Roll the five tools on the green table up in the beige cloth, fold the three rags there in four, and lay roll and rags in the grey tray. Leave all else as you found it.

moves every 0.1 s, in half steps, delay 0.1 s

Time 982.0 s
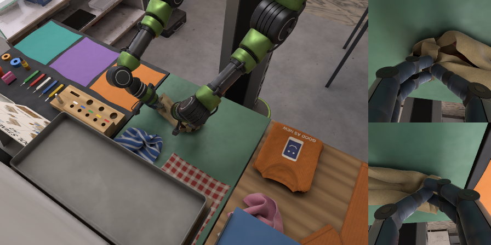C557 R464722412515594531412498548000t500496644i512501646m488501646e483632468 L500722390520594528414504550000t500510644i512496646m488497646e561625414

hold
hold
hold
hold
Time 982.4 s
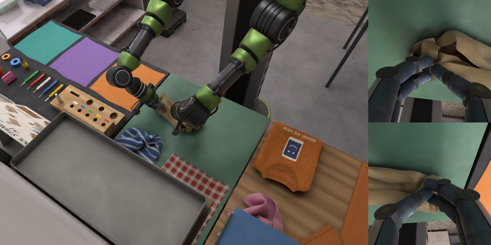C557 R464722412515594531412498548000t500496644i512501646m488501646e483632468 L500722390520594528414504550000t500510644i512496646m488497646e561625414

hold
hold
hold
hold
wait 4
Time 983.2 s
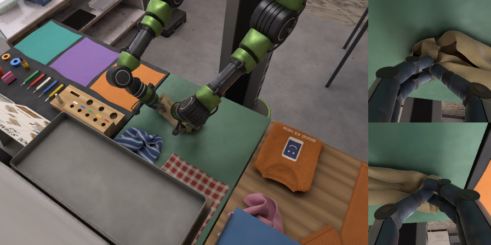C557 R464722412515594531412498548000t500496644i512501646m488501646e483632468 L500722390520594528414504550000t500510644i512496646m488497646e561625414

hold
hold
hold
hold
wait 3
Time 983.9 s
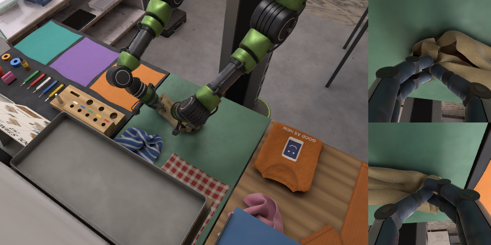C557 R464722412515594531412498548000t500496644i512501646m488501646e483632468 L500722390520594528414504550000t500510644i512496646m488497646e561625414

hold
hold
hold
hold
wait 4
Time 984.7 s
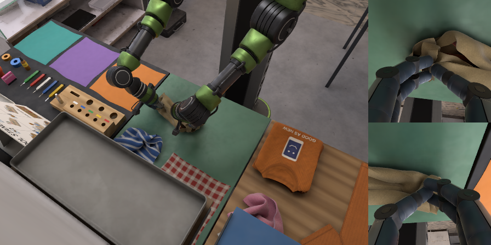C557 R464722412515594531412498548000t500496644i512501646m488501646e483632468 L500722390520594528414504550000t500510644i512496646m488497646e561625414

hold
hold
hold
hold
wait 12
